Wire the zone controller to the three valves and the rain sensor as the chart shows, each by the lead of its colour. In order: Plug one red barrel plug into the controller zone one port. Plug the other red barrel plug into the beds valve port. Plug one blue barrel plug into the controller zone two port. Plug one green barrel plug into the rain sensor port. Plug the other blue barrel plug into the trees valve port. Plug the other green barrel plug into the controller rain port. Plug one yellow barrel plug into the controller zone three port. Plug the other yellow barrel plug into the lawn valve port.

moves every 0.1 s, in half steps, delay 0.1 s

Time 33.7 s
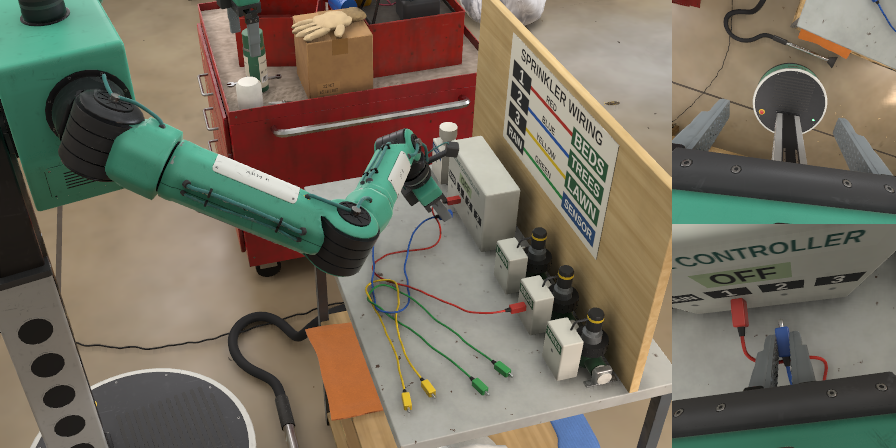C539 R549781605548587514526501404013e493716510 L447698648500600500542500409110e399658725

R511502502501504497500
R503498501
hold
hold
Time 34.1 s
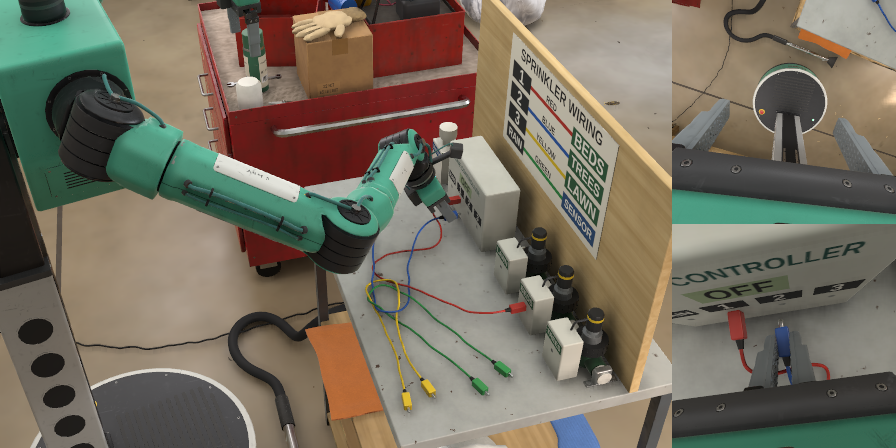C539 R551782605549586512523500403013e493716513 L447698648500600500542500409110e399658725

R499498498
R503496498
R505496497
R508494497
R508496497
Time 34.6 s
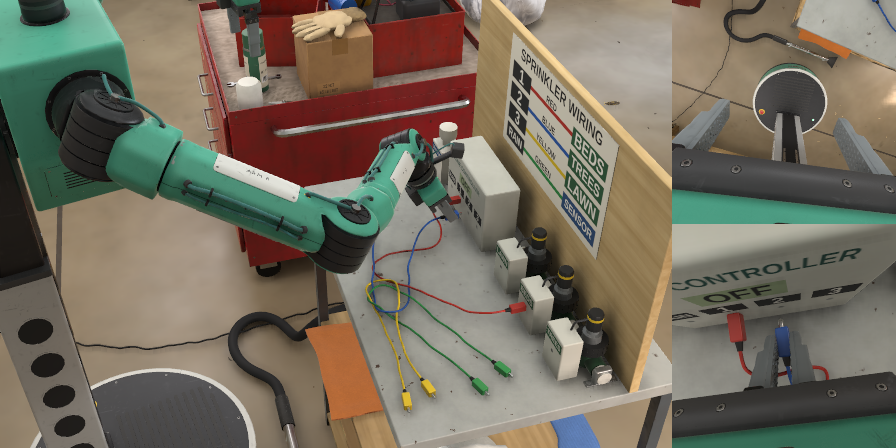C539 R552782605549586512524500403013e493716512 L447698648500600500542500409110e399658725

R506496498
R506498498
R507496500
R508498502
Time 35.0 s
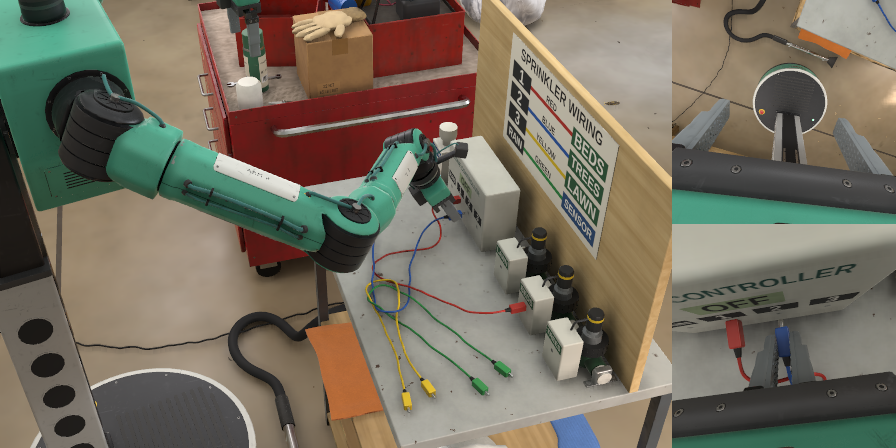C539 R554782604549586512524500403013e493716513 L447698648500600500542500409110e399658725

R509498503
R509498503
R511496502
R514496503
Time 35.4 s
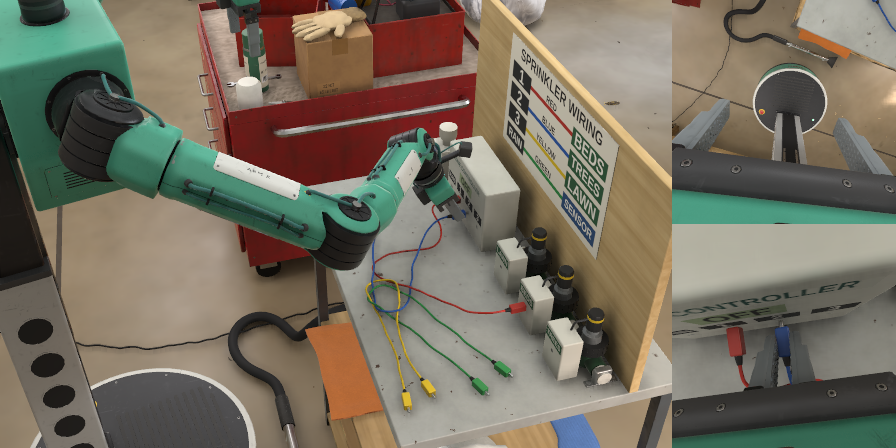C539 R556782605549587512524500403013e493716514 L446698648500600500542500409110e399658725

R517496503
R519496504
R522498504
R519496504
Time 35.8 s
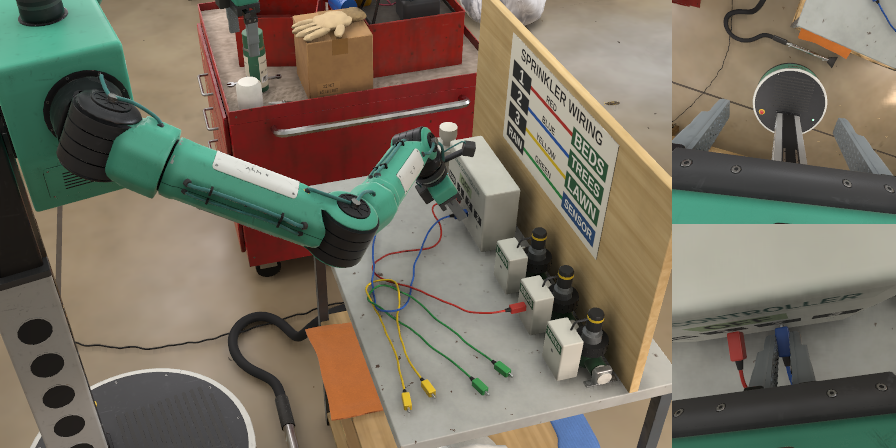C539 R557782605548587512524500403013e494716516 L446698648500600500542500409110e399658725

R525496505
R531496506
R502498499501500497500
hold
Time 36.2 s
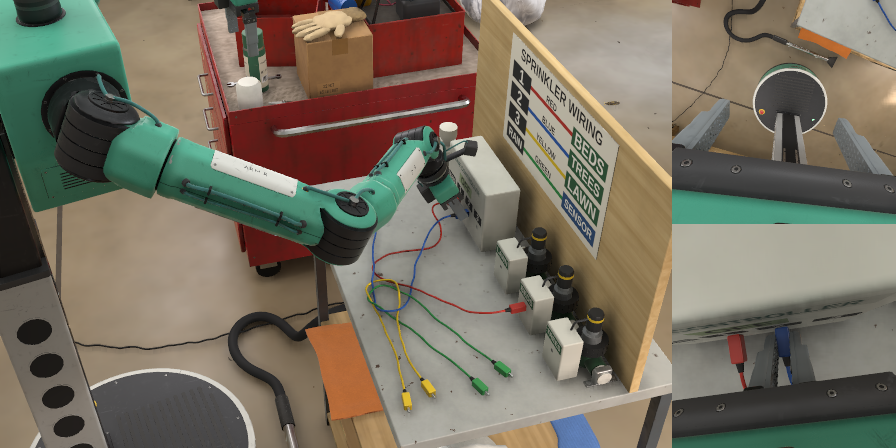C539 R557782605547588511523500403013e494716517 L446698647500600500542500409110e399658725

hold
hold
hold
hold
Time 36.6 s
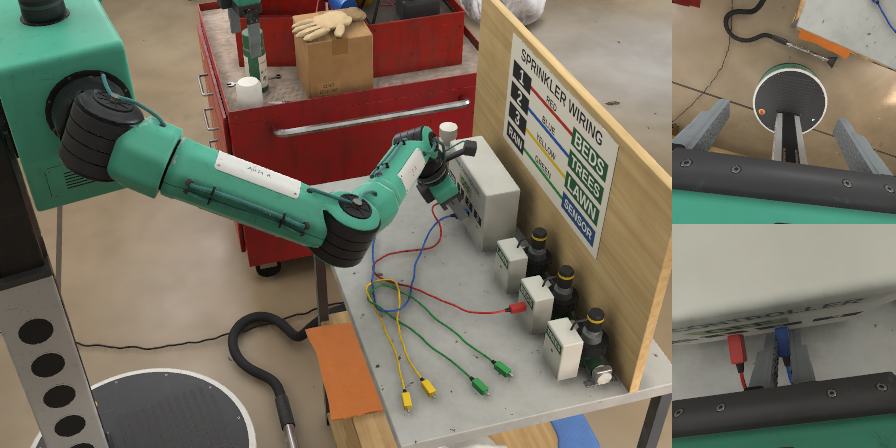C539 R557782605548587511523500403013e494716516 L447699648500600500542500409110e399658725

R499496498502500496500
R496496498
hold
R496496498500500500500
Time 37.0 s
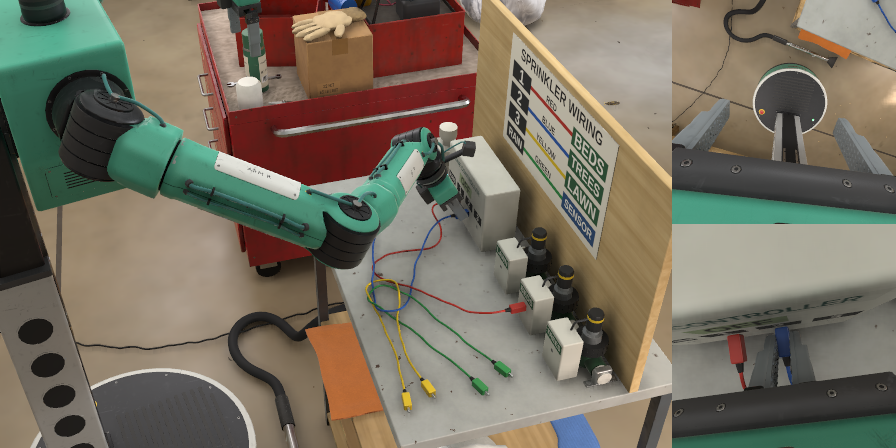C539 R557782605549586512523500403013e493716515 L447699648500600500542500409110e399658725

hold
hold
R497498499
hold
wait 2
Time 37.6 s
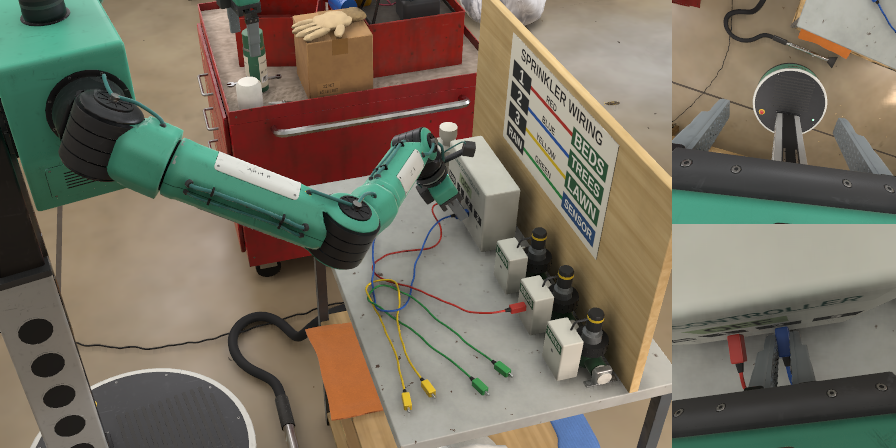C539 R557782605549586512523500403013e493716515 L447698648500600500542500409110e399658725

R496498498500500500521
hold
hold
hold
R499496498
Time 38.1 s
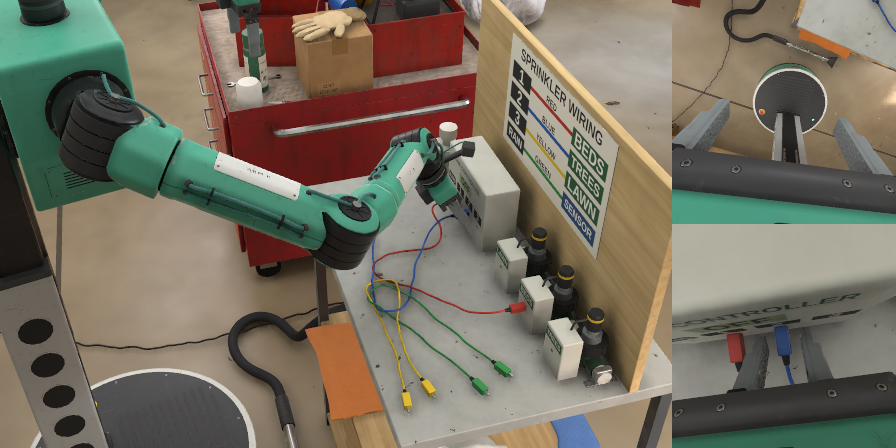C539 R557782605549586512523500403034e493716515 L446698648500600500542500409110e399658725

R492484496
R482470491
R475456471500508500500
R477448445500518500500
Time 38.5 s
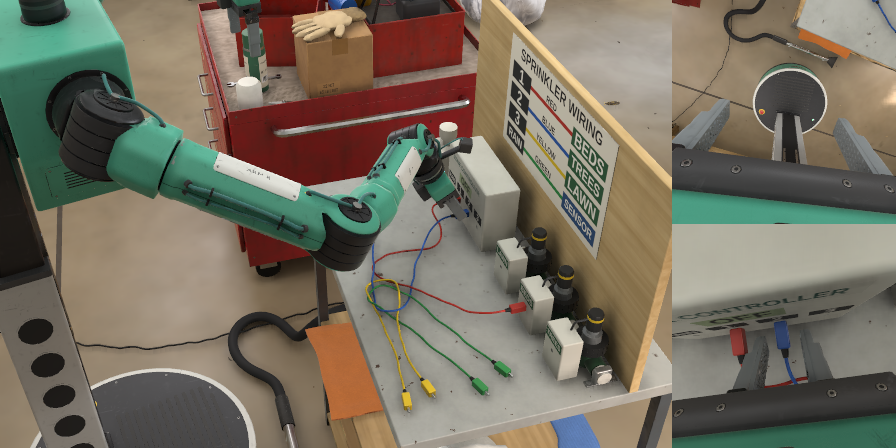C539 R555778604549586512523500403034e493715513 L447699648500600500542500409110e399658725

R489460420500528500500
R503480398500532500500e492486440
R512494387498536501500
R514498386498536501500
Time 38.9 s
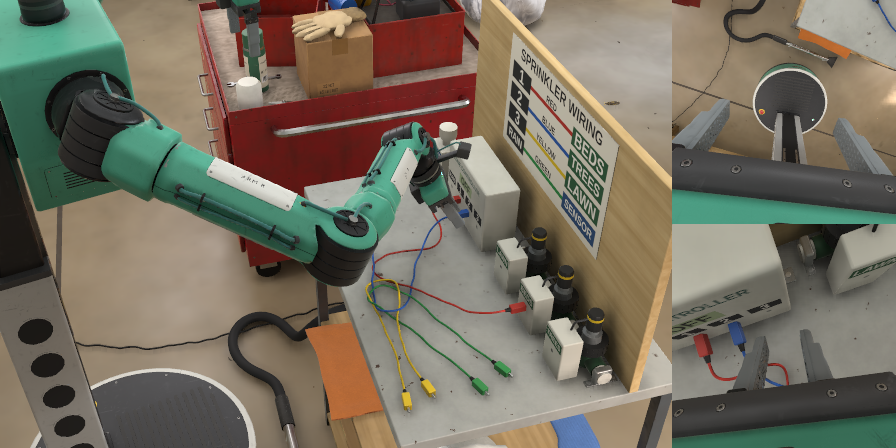C539 R553771586550586502503501400034e492712501 L446698648500600500542500409110e399658725

R514502386500536500500
R514502386500536500500e482492446
R515504388500536500500e483488451
R515502388500536500500e483488454
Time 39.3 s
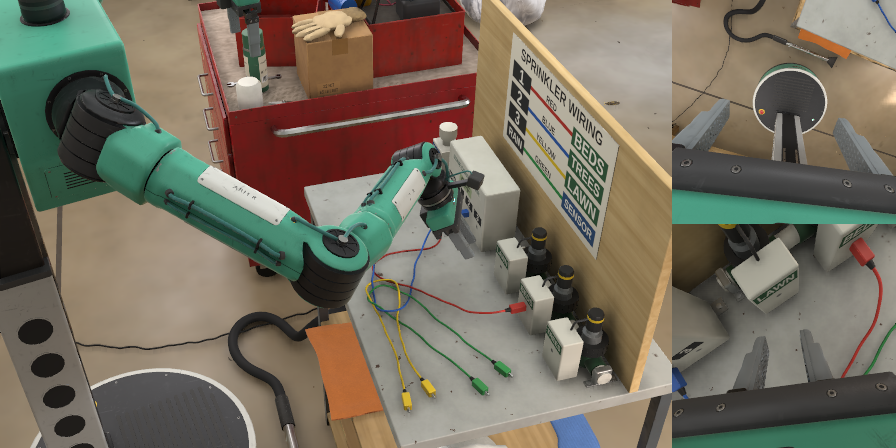C539 R557772562549587489477500403034e488711488 L447698648500600500542500409110e399658725

R512502387498536501500e481490455
R512502387498536501500e483488458
R513502389500536500500
R513502389500536500500
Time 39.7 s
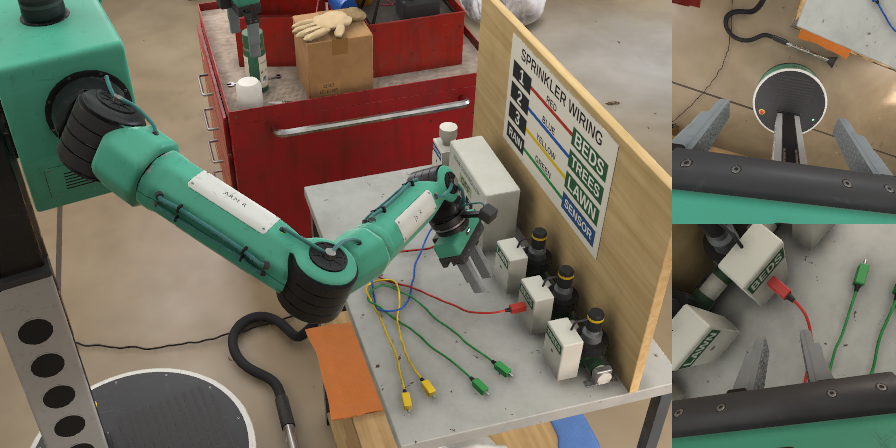C539 R560773538544587476452500412034e484708477 L447699648500600500542500409110e399658725

R509508394500534500500
R509514397500532500500
R506522411497530499500
R504526429497526499500
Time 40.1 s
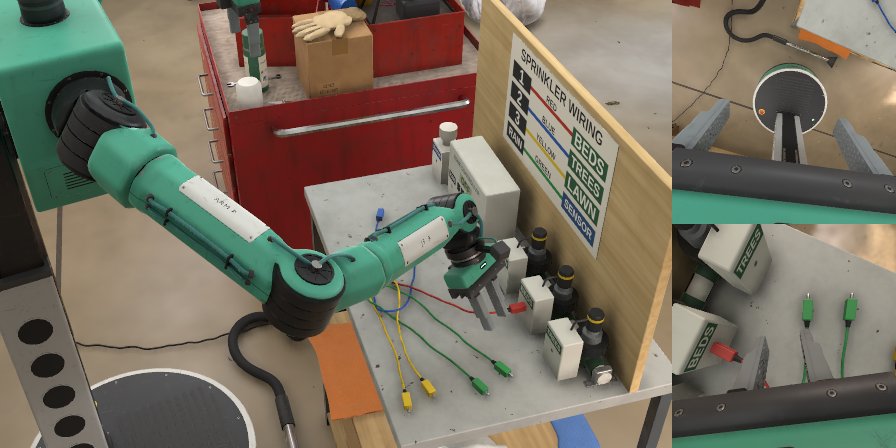C539 R562775516537587467432500426034e480706469 L447698647500600500542500409110e399658725

R501526453500516500500e499500498
R500520471500510500500
R498510487
hold
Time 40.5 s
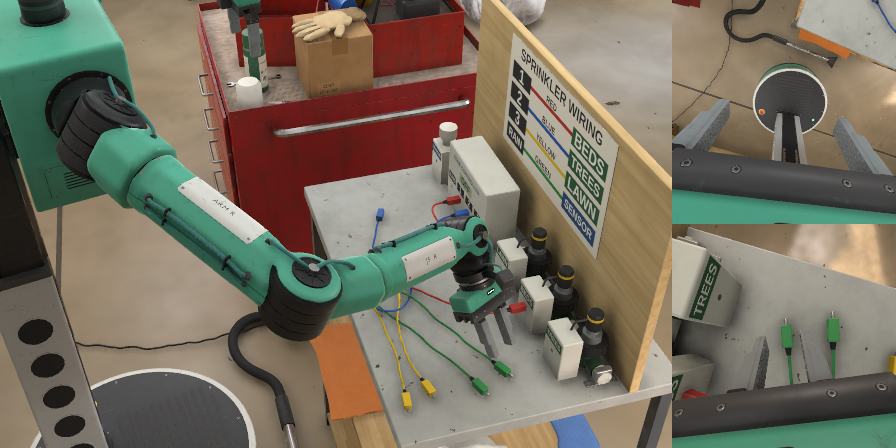C539 R563781507532587462424500435034e478706468 L447698647500600500542500409110e399658725

hold
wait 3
R498496504
R496496505
hold
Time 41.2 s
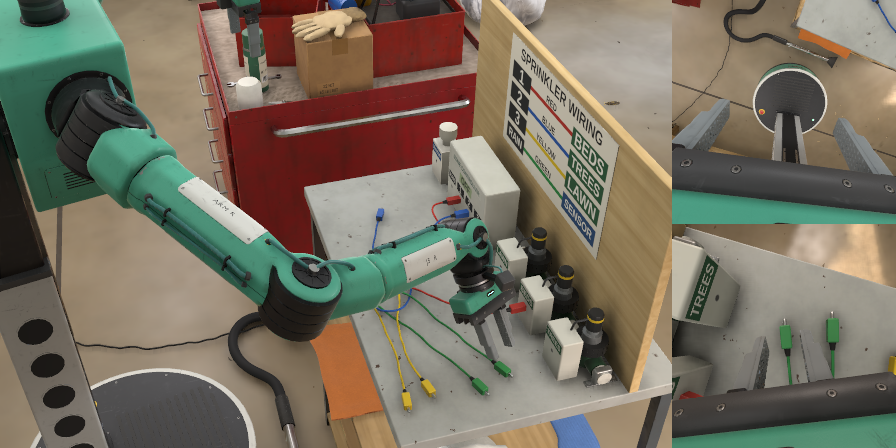C539 R563781507532587462424500435034e478707468 L447698647500600500542500409110e399658725

hold
R498500501
R501510497500502500500
R502522496500504500500
R504534495499506498500
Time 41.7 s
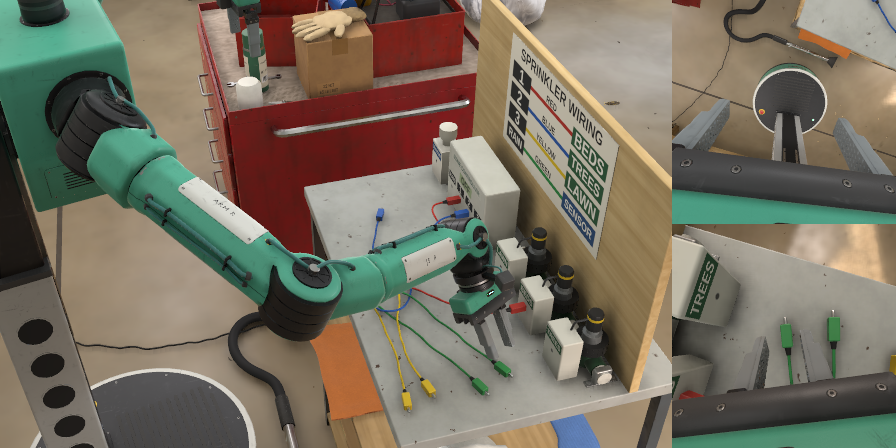C539 R563782507532587462424500435034e479707468 L447698647500600500542500409110e399658725

R504540495501506497500
R502534496502504499500
R501520497500504500500
R497508499
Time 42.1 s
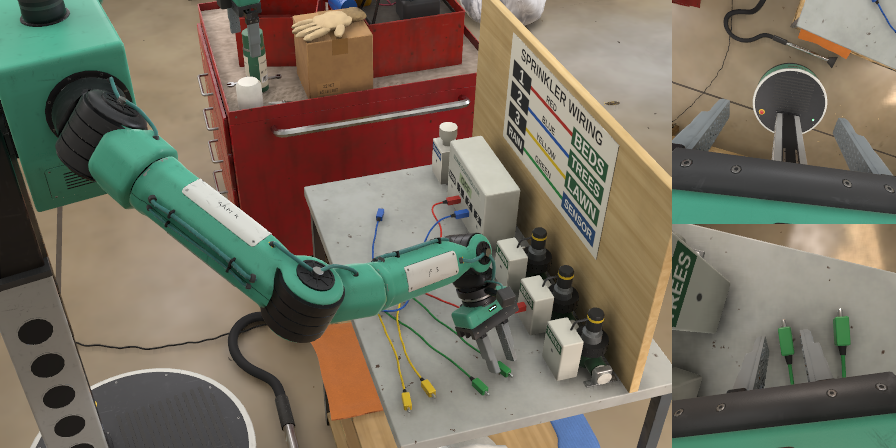C539 R564790505531587461422500438034e479711471 L447698647500600500542500409110e399658725

hold
hold
hold
R498498501500500500466
hold
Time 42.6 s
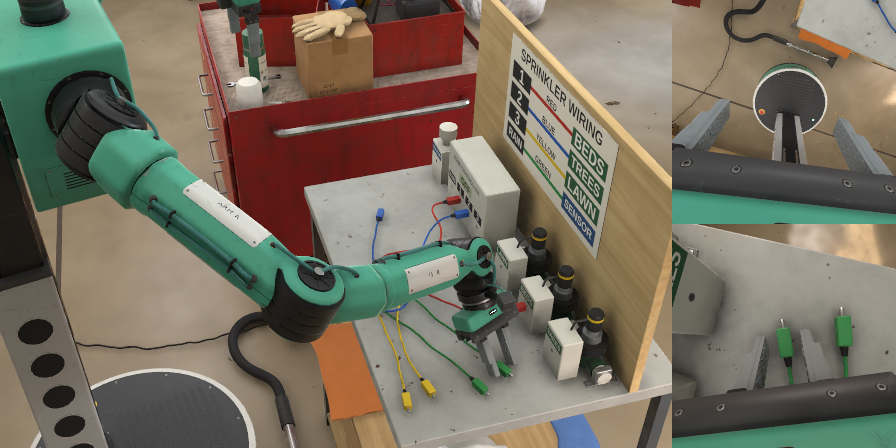C539 R564791505531587460421500439034e479712472 L447698647500600500542500409110e399658725

hold
hold
R496486501
R496468501500498500500
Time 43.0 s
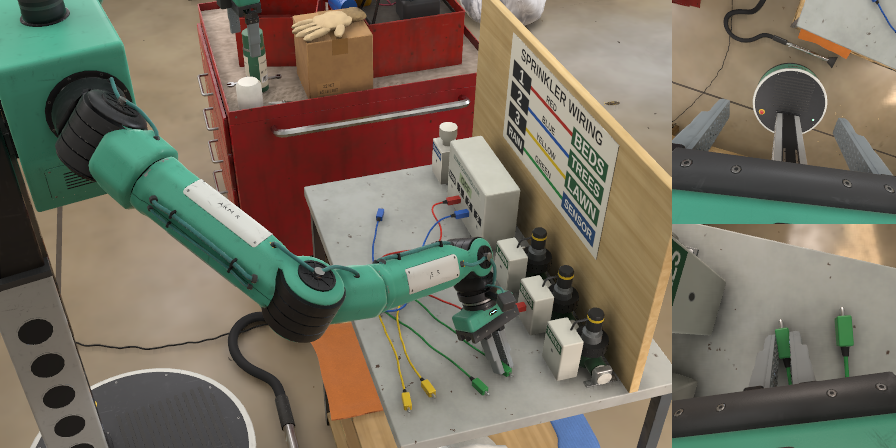C539 R564791505531587460421500439013e479712472 L447698647500600500542500409110e399658725

R497448509500494500500
R494430523500488500500
R490430548500482500500
R484446579500478500500e515488514
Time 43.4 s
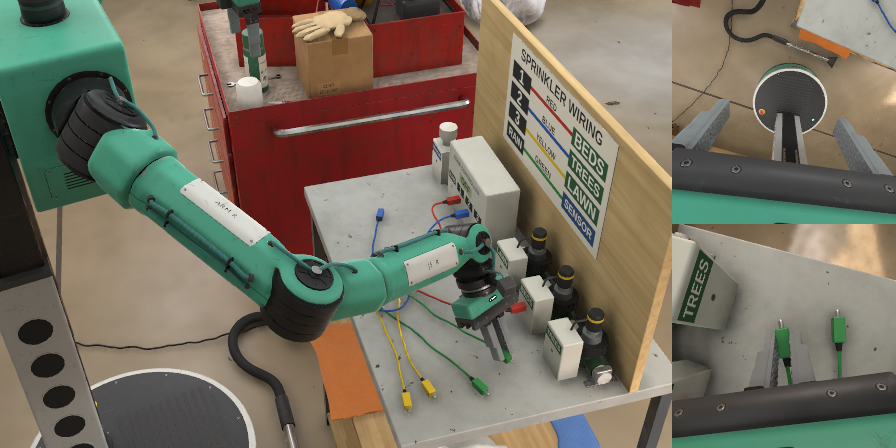C539 R564782507532587462424500435013e479708469 L447698647500600500542500409110e399658725

R477470601499478498500e522500531
R477484611499478498500
R477494611500476500500
R477496611500476500500
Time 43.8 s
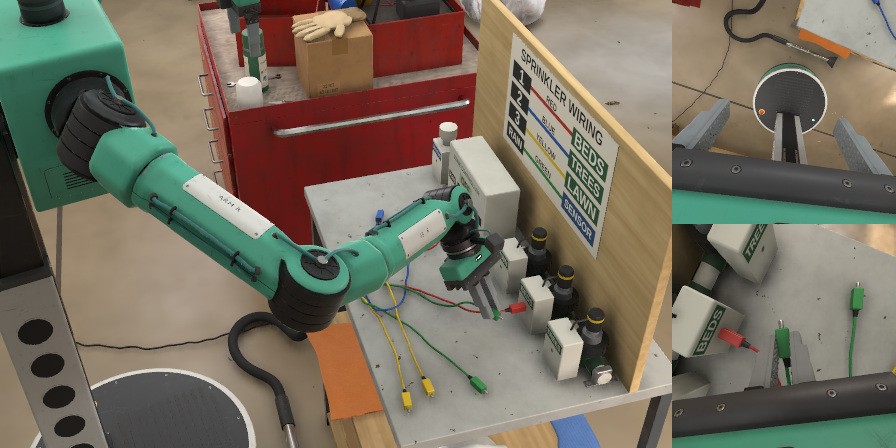C539 R560775527539586467435500424013e482708474 L447699648500600500542500409110e399658725

R474496610500476500500e524516556
R474496610500478500500e525514561
R477496611500478500500e522516563
R475496612500476500500e521516566
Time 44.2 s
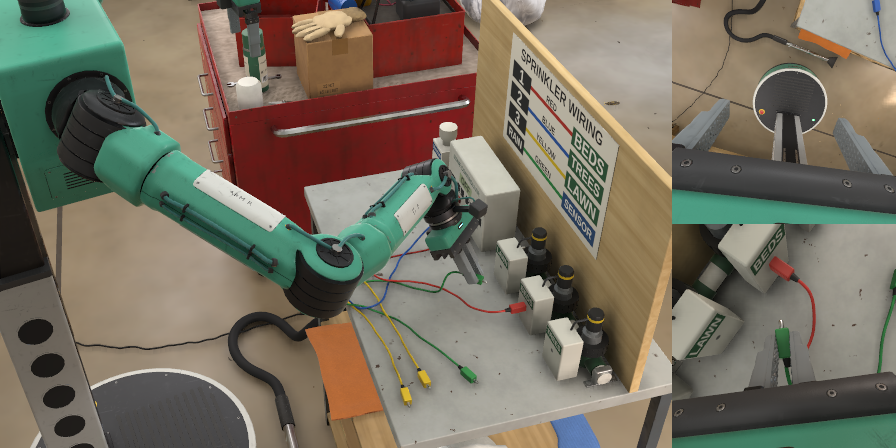C539 R556775550543586474449500414013e487711484 L447698647500600500542500409110e399658725

R474498610500476500500e519514567
R474498610502476499500e517514571
R477496611502476499500e515512575
R476496609500478500500e514512580
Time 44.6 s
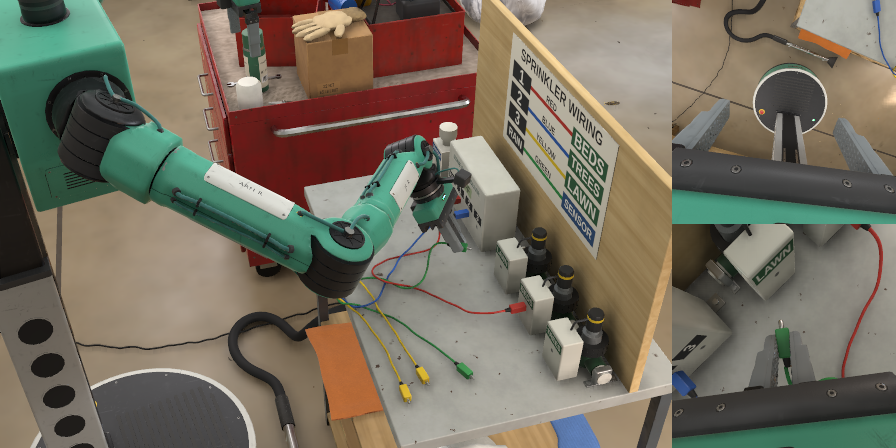C539 R551775573547586482465500406013e491714498 L447698648500600500542500409110e399658725

R474496610500478500500e511510580
R475496612500476500500e510508581
R477496611502476499500e507506580
R476496609502476499500e504504583
